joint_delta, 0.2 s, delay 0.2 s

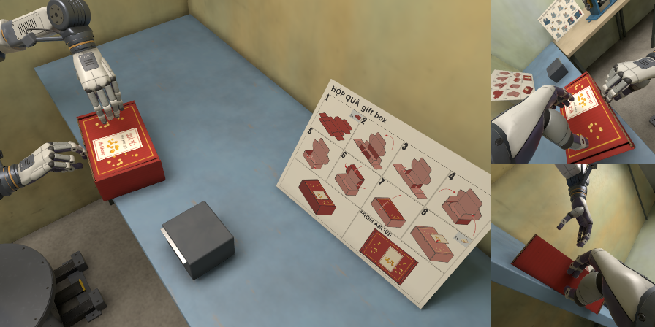R joints 9 16 -62 92 -86 -48 103, 504 32 842, 81 18 -55, 54 12 83, 24, tips 15 28 124, 23 66 125, 7 66 125, -10 40 66, -21 39 59. L joints 44 21 -31 86 64 -86 -39, 584 96 952, 0 0 -100, -29 96 0, 79, tips 15 0 125, 21 -95 126, 4 -91 126, -13 -95 123, -28 -94 107. Torso joints 748. Camera 781 -718 1604, 14 64 -76, 98 -22 -1

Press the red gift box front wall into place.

R529480510462510517507501t500500500i500501500m500500501r500500500l500500500 L510545534496532477484517t500512498i500490498m500485499r500488499l500489495
